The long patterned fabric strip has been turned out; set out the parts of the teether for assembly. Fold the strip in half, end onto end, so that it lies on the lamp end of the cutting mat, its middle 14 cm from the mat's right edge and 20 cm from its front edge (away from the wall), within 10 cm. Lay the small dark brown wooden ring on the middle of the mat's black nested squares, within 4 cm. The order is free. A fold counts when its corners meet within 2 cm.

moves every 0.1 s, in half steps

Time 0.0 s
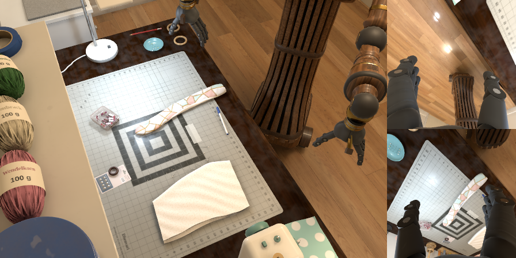C554 R496749551500600500593500464126t500425645i523574647m500574647r477574647e491688637 L626763420500600500407500536126t500576645i523426647m500426647r477426647e656712500

Rt500501500i500499500m500499500r500499500
R498504490500494500500t500509500i500491500m500491500r500491500
R492512474498484499500t500512500i500488500m500488500r500488500
R490520464498476499500t500511500i500489500m500489500r500489500 L500498500
R491522463500474500500t500509499i500490499m500490499r500490499
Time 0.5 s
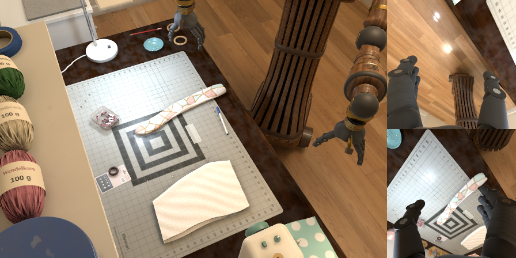C554 R494752546501600499597499477108t500436646i523561647m500561647r477561647e497704632 L626762420500600500407500536126t500576645i523426647m500426647r477426647e656712500

R488526450499468502500t500507499i500489499m500489499r500489499
R484534435497458501500t500506500i500489500m500489500r500489500
R481540423498450499500t500506500i500488500m500488500r500488500
R479544413496446500500t500507500i500487500m500487500r500487500
R477548408496444500500t500508500i500488500m500488500r500488500
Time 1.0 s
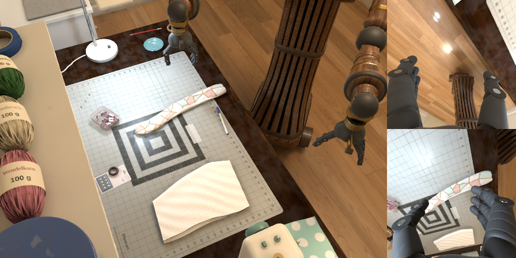C554 R489763526503600498598497521082t500444645i523544647m500544647r477544647e513726608 L626762420500600500407500536126t500576645i523426647m500426647r477426647e656712500

R476548409497442501500t500509500i500489500m500489500r500489500
R477546412496442500500t500510500i500495500m500495500r500495500
R479542417495446502500t500510500i500495500m500495500r500495500
R482534434496458503500t500511500
R489518466497478501500t500510499i500498500m500498500r500498500
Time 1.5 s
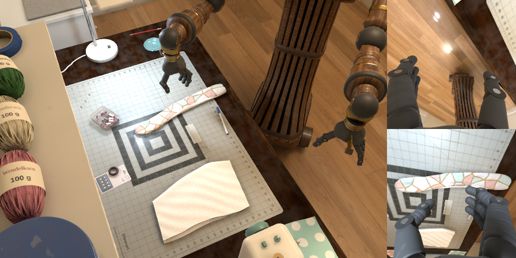C554 R484774504506600498578497563061t500457645i523535647m500535647r477535647e522728581 L626763420500600500407500536126t500576645i523426647m500426647r477426647e656712500

Rt500503500i500497500m500497500r500497500
Rt500501500i500499500m500499500r500499500
R500498504499500502500t500503500i500498500m500498500r500498500
R499512502t500502500i500501500m500501500r500501500
R498544499t500504500i500499500m500499500r500499500
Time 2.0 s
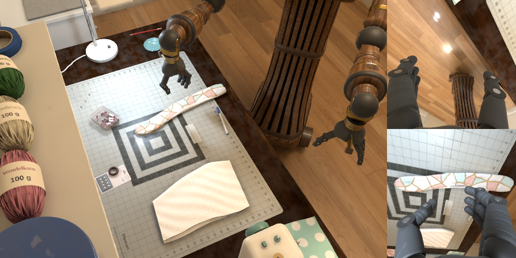C554 R483776504505600497577498564055t500461645i523534647m500534647r477534647e522728580 L626762420500600500407500536126t500576645i523426647m500426647r477426647e656712500

R500572500499500502500t500502500i500501500m500501500r500501500
R499584502
R497586501
R499582502
R499574502
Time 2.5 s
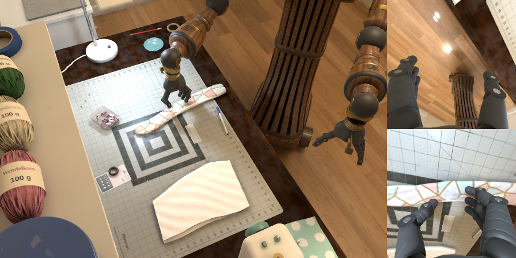C554 R483800505505600497577498564054t500463645i523535647m500535647r477535647e526729578 L626762420500600500407500536126t500576645i523426647m500426647r477426647e656712500

R500560500
R500542500
R500520500
hold
hold
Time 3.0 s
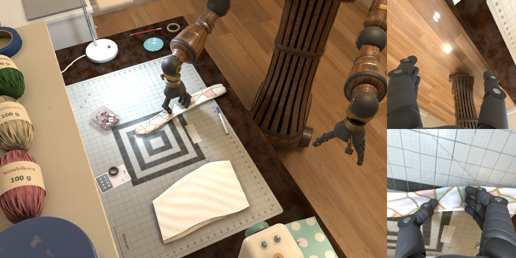C554 R483807504504600497577499564054t500463645i523535647m500535647r477535647e527729575 L626762420500600500407500536126t500576645i523426647m500426647r477426647e656712500

hold
R499500502
R499502502
R500504500
R502504501
R502504501
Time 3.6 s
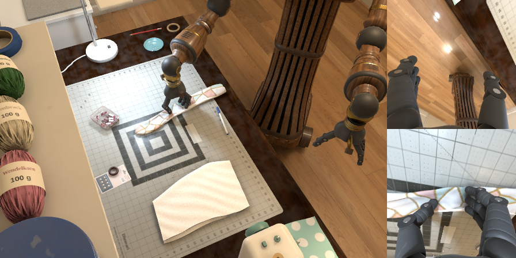C554 R483808505504600497577499564054t500463645i523535647m500535647r477535647e527729575 L626762420500600500407500536126t500576645i523426647m500426647r477426647e656712500

hold
hold
Rt500505500i500495500m500495500r500495500
hold
Rt500505500
Rt500505500i500495500m500495500r500495500
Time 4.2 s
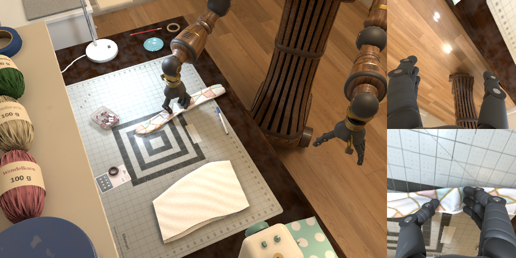C554 R483808504504600497577499564047t500466645i523531647m500531647r477531647e527729575 L626762420500600500407500536126t500576645i523426647m500426647r477426647e656712500

Rt500505500i500495500m500495500r500495500
Rt500506500i500495500m500495500r500495500
Rt500506500i500495500m500495500r500495500
Rt500506500i500495500m500495500r500495500
Rt500506500i500495500m500495500r500495500
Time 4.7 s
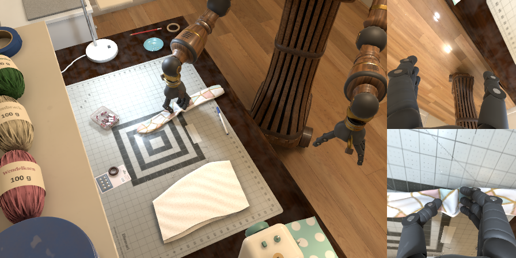C554 R483808504504600496577499564035t500472645i523525647m500524647r477524647e527729575 L626762420500600500407500536126t500576645i523426647m500426647r477426647e656712500

Rt500506500i500495500m500495500r500495500
Rt500506500i500495500m500495500r500495500
Rt500506500i500495500m500495500r500495500
Rt500506500i500495500m500495500r500495500
Rt500506500i500495500m500495500r500495500
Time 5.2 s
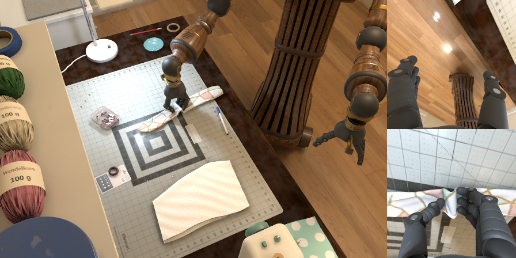C554 R483808504504600496577499564022t500479645i523518646m500518647r477518647e527729575 L626762420500600500407500536126t500576645i523426647m500426647r477426647e656712500

Rt500506500i500495500m500495500r500495500
Rt500506500i500495500m500495500r500494500
Rt500506500i500495500m500495500r500494500
Rt500506500i500495500m500495500r500494500
Rt500506500i500495500m500495500r500494500
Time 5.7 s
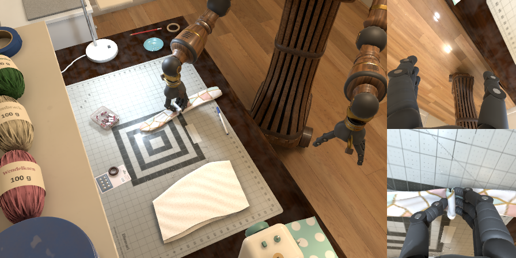C554 R483808504504600496577499564008t500486645i523512647m500511647r477510647e527729575 L626762420500600500407500536126t500576645i523426647m500426647r477426647e656712500

Rt500506500i500495500m500495500r500494500
Rt500506500i500495500m500495500r500494500
Rt500506499i500495500m500494500r500494499
Rt500502499i500495500m500494499r500493499
R501504503i500495500m500495499
